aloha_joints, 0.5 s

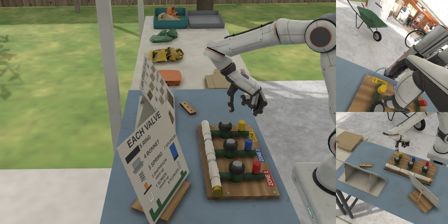R joints 40 19 97 -57 119 114, 340 -341 1006, 1 0 -100, -98 18 -1, 77, tips 21 18 177, 34 116 178, 9 116 178, -14 57 94, -31 56 84. Torso joints 503. Base. Camera 631 897 1723, 2 -86 -51, -100 -2 -1
[0.695, 0.332, 1.699, -0.997, 2.072, 1.984, 0.57, 0.021, 0.018, 0.177, 0.034, 0.116, 0.178, 0.009, 0.116, 0.178, -0.014, 0.057, 0.094, -0.031, 0.056, 0.084, 0.503, 0.000, 0.000, 0.000]

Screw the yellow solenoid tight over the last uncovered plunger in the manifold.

[0.584, 0.063, 1.921, -1.133, 1.867, 1.658, 0.58, 0.021, 0.016, 0.177, 0.034, 0.117, 0.178, 0.009, 0.117, 0.178, -0.014, 0.057, 0.093, -0.031, 0.056, 0.085, 0.503, 0.000, 0.000, 0.000]
